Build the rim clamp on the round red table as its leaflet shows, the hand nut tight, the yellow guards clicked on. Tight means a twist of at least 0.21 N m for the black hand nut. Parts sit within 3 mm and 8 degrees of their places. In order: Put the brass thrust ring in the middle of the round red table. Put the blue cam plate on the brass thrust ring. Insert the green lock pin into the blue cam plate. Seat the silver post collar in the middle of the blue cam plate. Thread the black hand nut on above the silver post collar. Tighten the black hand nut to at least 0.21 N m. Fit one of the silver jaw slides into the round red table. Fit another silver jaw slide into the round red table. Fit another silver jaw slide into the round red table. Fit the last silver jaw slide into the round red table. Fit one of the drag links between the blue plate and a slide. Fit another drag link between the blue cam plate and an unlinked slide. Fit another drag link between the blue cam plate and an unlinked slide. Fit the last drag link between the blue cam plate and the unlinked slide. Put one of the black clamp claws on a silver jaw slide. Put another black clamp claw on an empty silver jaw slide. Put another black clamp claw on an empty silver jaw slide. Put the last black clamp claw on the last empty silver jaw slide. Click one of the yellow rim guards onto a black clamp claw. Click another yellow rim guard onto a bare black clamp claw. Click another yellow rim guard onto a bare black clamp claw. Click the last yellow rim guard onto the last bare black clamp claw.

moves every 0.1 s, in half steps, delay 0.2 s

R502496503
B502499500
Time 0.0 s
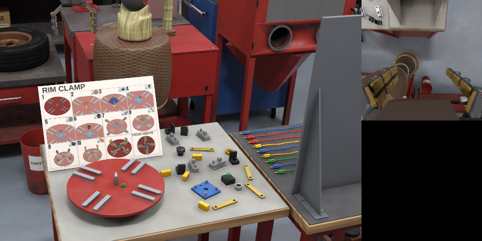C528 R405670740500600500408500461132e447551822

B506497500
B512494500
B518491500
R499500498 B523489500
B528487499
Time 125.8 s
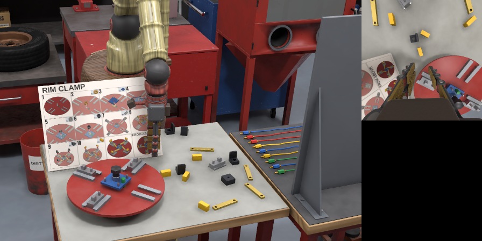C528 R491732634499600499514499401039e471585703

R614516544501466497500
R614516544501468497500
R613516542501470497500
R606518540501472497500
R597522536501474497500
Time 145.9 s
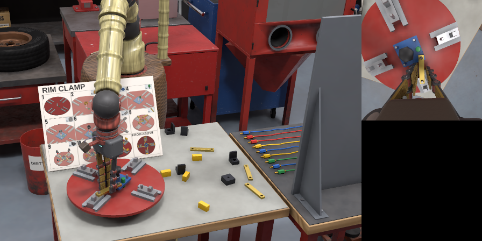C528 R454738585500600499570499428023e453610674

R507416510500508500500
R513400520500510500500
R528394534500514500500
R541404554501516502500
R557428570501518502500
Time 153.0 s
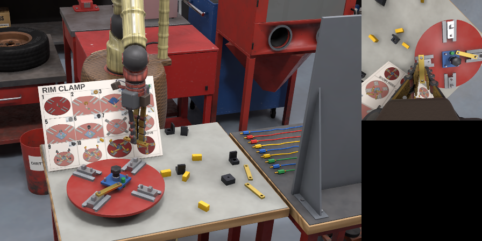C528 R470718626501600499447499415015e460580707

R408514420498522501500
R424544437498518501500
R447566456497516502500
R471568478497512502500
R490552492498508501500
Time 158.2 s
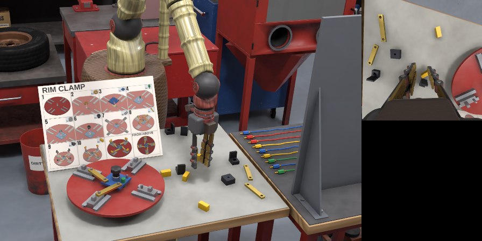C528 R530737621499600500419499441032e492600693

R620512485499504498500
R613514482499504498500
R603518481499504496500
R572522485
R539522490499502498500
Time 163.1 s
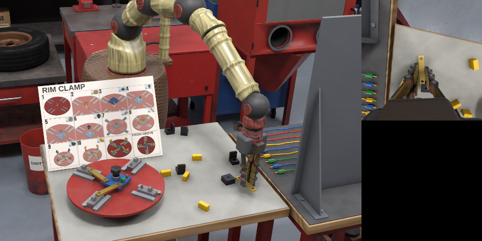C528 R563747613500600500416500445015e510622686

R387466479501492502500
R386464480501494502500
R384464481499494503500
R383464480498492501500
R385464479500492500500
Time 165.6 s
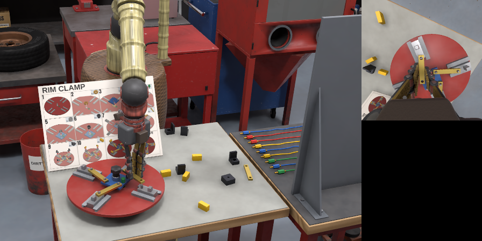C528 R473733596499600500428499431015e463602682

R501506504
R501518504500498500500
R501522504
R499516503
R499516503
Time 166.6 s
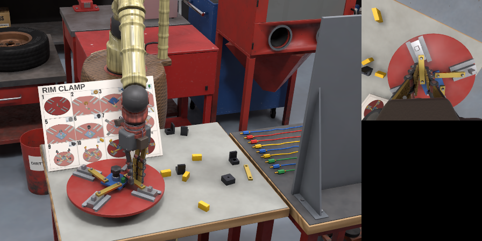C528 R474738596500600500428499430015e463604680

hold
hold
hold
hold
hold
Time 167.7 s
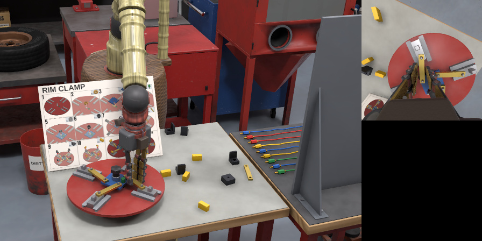C528 R473738596499600500428499430023e463605680

R499496503
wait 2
R501474504
R507454507500502500509
R534456518499508498500
R564474534500512500500
R593492546500516500500
R609504552500520500500
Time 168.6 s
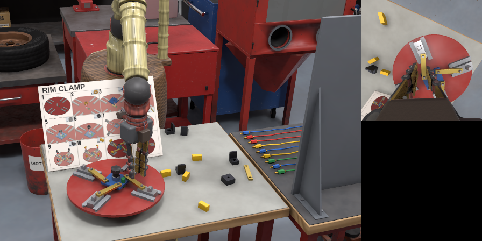C528 R476731598500600500427500432023e464600683

R614512556500522500500
R613512557500524500500
R613512557500524500500
R613512557501524497500
R611514558501524497500
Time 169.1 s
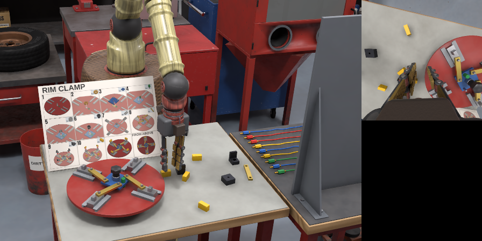C528 R505733611499600499415498448032e479598690

R611514558501526497500
R612514555501526497500
R612512555501524497500
R612512555501522497500
R611512554501522497500
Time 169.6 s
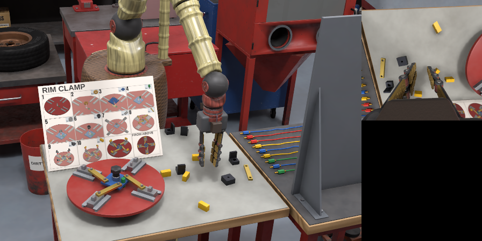C528 R537737626499600499405499469032e495600696

R605516552501520497500
R594518547501518497500
R567522535499514498500
R538522520499508498500
R516512509
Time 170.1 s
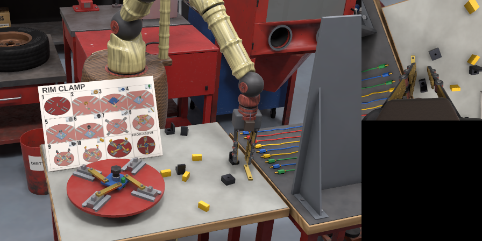C528 R567743640499600500401499489032e512607701

R501500502
R496496501501500497500
hold
hold
hold
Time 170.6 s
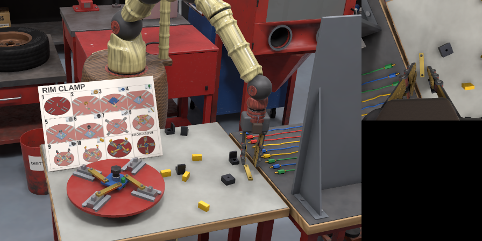C528 R573746643500600499400500493032e515610702

hold
R496496501
R494496499
hold
hold
hold
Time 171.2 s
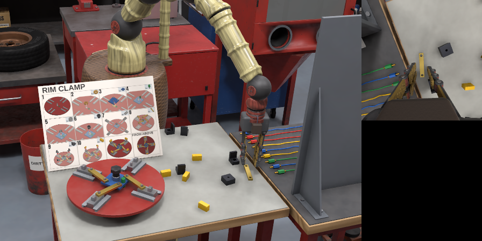C528 R573746643500600499400500493032e515610702

R498516501501500502500
R498536501
R498546501501498502500
R497536499
R497518502500500500500
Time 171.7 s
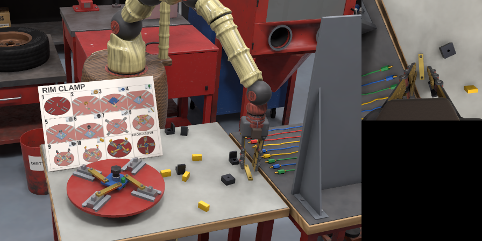C528 R573752642499600500400499493032e516613700

R497502502
hold
R497496502500500500475
hold
hold
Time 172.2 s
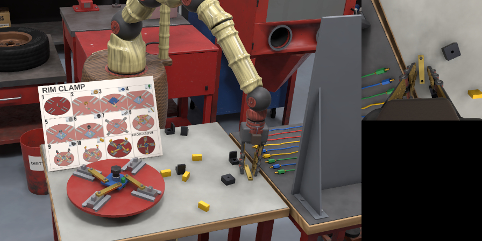C528 R573756643498600500400498492032e518617699

hold
hold
hold
hold
hold
hold
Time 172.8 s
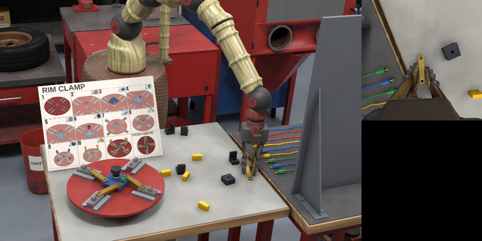C528 R573756642498600501400498492016e518617699

hold
hold
hold
R486476497499504498500
R469456494499508498500
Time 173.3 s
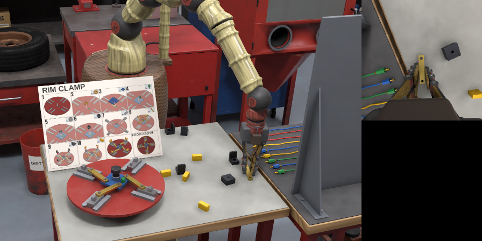C528 R573756643498600501400498492015e518617699

R437446485500514500500
R403450478501518502500
R385454471500522500500
R381458469500526500500
R381462469501528502500
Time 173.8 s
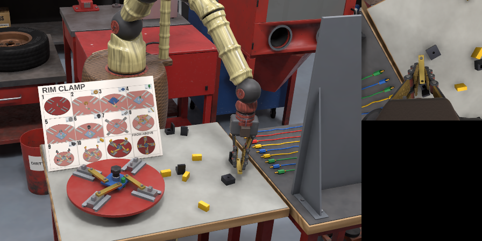C528 R560747639499600500400499502015e509607699

R379464470501530502500
R379462470501530502500
R379460470499530503500
R378460469499530503500
R376462470498530501500
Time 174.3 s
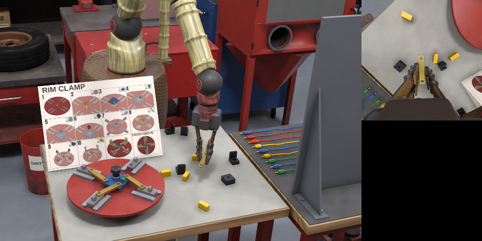C528 R527737631500600500404500528015e490595698

R376462470500530500500
R378462469501528502500
R378462469499528503500
R378464469499528503500
R381472469500524500500
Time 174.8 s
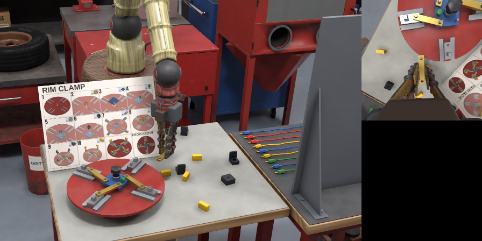C528 R494727623501600500416500554015e471588699

R389484471500522500500
R417512481499516503500
R451536487499510503500
R479548495499506503500
R496544501
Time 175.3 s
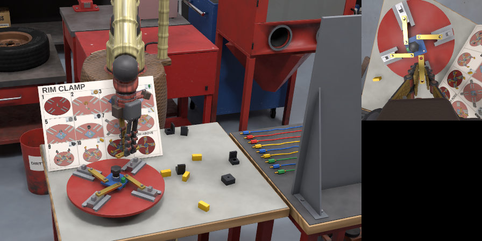C528 R464723615501600500429501570015e457587696

R501524504
R501504504
hold
hold
hold
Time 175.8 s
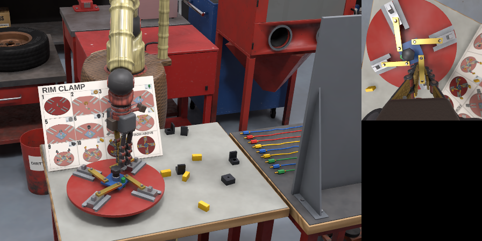C528 R462733614500600500431500572015e457592692

hold
R504498502
hold
R502496503
hold
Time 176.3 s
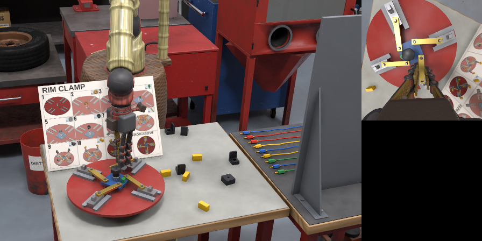C528 R462733614500600500431500572015e457592692

hold
R502506503500498500500
R502516503
R501522504
R499518503
R501510502
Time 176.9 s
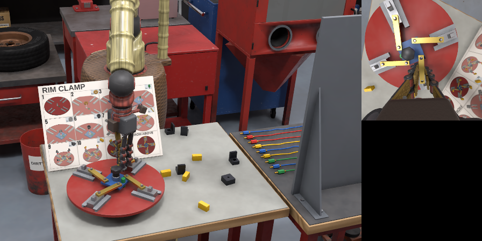C528 R462735614500600500430500572015e457593691

hold
hold
R502498503500500500510
R501498502500500500508
Re502498489
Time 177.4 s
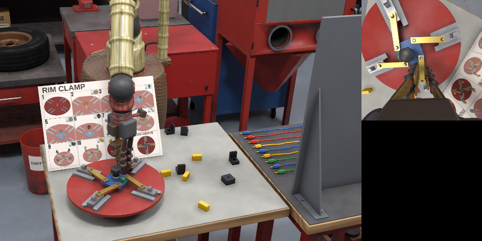C528 R462738614500600500430500572015e457595690

hold
hold
R501496504
hold
hold
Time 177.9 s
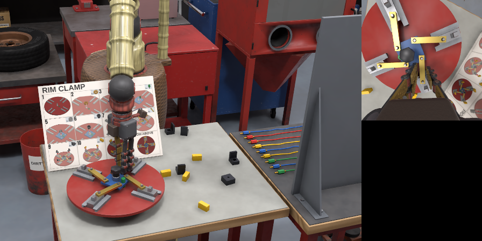C528 R462738614500600500430500572025e457595689

hold
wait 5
R499496506
hold
hold
hold
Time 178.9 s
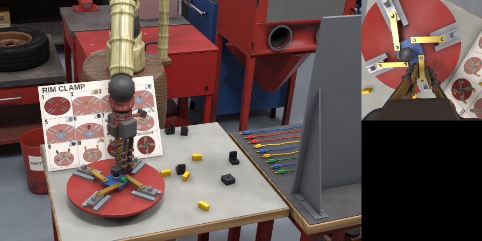C528 R462738615500600500430500572023e457594689

R503478505
R511460509498502501521
R536458529498504501500
R562472553500506500500
R580486569500510500500
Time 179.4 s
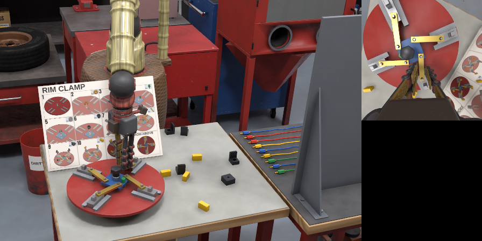C528 R463734615500600500431500572023e457592692

R589496580500512500500
R590502587502512499500
R586502592502512499500
R581502595502512499500
R576502599502512499500
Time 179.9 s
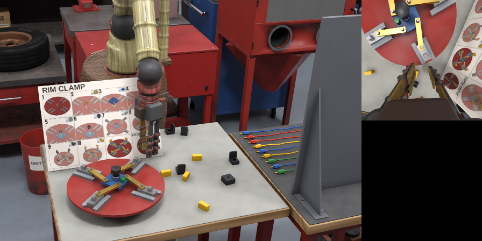C528 R484731634499600499438500578042e468584703

R569504603502514499500
R565504604501514497500
R558504608501514497500
R550502611502514499500
R536504615502514499500
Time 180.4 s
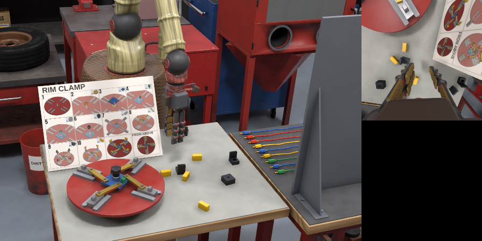C528 R506733661499600499448500585044e477579717

R519506618502512499500
R489508616503512498500
R459512612503512498500
R441518599501512497500
R438524587502510499500
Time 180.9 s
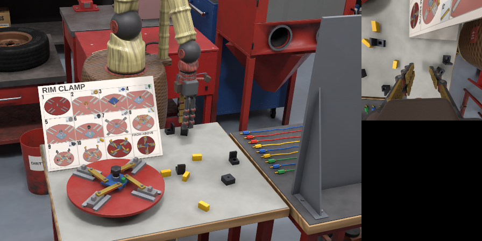C528 R514735692499600499459500591044e480575733

R454526560503506501500
R472526533503504501500
R487516513
hold
hold
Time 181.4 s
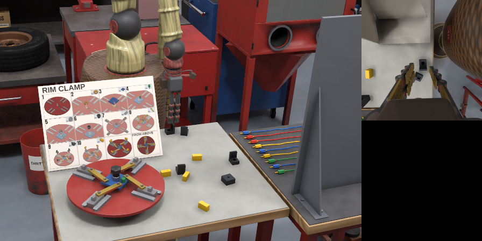C528 R501742712499600499466500594044e477575739

hold
hold
hold
R496498501
R494498499
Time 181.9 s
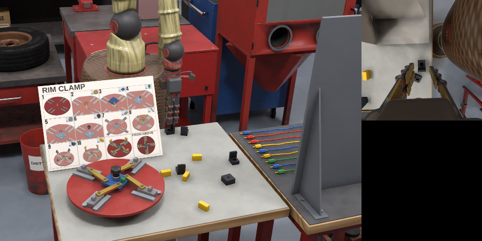C528 R501742712499600500466500594044e477575738

hold
hold
hold
R499514503499500498500
R499530503
R498540501501500497500
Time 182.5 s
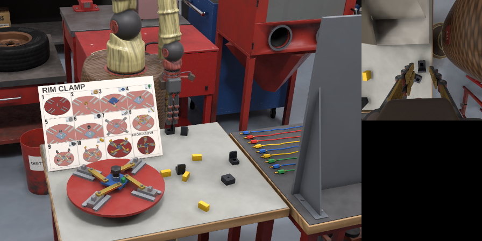C528 R501742712499600500466500594044e477575738

R500542500
R497540502
R498528501
R497512502
hold
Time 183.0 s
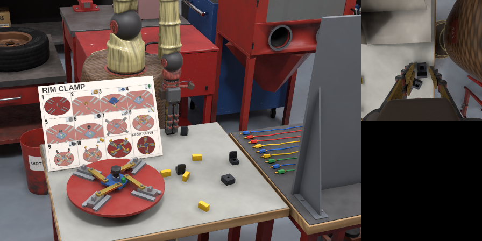C528 R501753712500600500466500594044e484583730

hold
R498498501500500500473
hold
hold
hold
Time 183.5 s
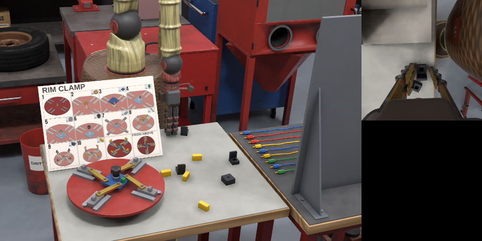C528 R501755712501600500466500594044e485584729

hold
hold
hold
hold
hold
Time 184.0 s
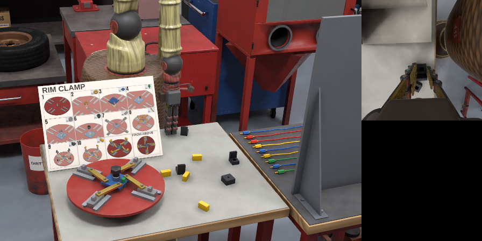C528 R501755712500600500466500594028e485584729

hold
hold
hold
R504480488500496500500
R513462472500492500500
R529454439500486500500
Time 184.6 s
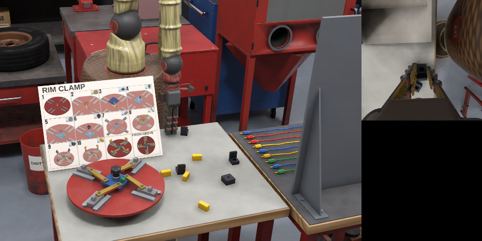C528 R501755712500600500466500594027e485584729

R540458408500480500500
R541464388500476500500
R534468378497474499500
R520468376497472499500
R504466377497472499500
